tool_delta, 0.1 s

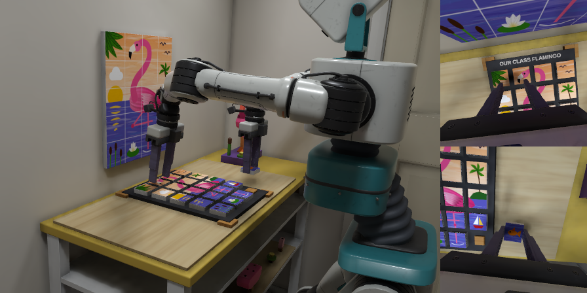R 128 389 1303, 0 100 0, 53 0 85, 48. L -166 387 1158, -12 99 6, 47 1 88, 57. Base. Camera 455, 1 24 97, 100 -6 0

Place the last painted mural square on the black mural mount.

R485474490500499498497 L469459481500496500534
